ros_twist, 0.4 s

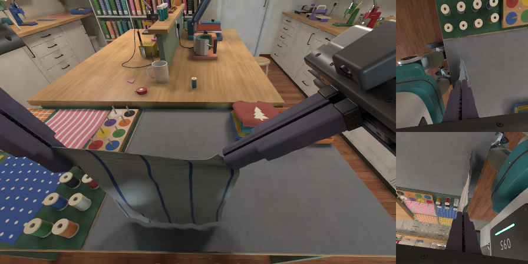R 262 -49 1100, 0 72 -69, -100 0 0, 2. L 262 185 1090, -1 -17 -98, 100 -1 -1, 2. Base. Head 0 46. Camera 151 0 1258, 70 0 -72, 0 -100 0

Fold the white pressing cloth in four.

right_twist: {linear: {x: 0.060, y: -0.001, z: -0.047}, angular: {x: -0.02, y: 0.00, z: -0.02}}
right_gripper: {position: 0.000}
left_twist: {linear: {x: 0.061, y: -0.001, z: -0.044}, angular: {x: 0.00, y: 0.00, z: 0.00}}
left_gripper: {position: 0.001}
cmd_vel: {linear: {x: 0.000, y: 0.000}, angular: {z: 0.000}}
head: {pan: 0.00, tilt: 0.00}
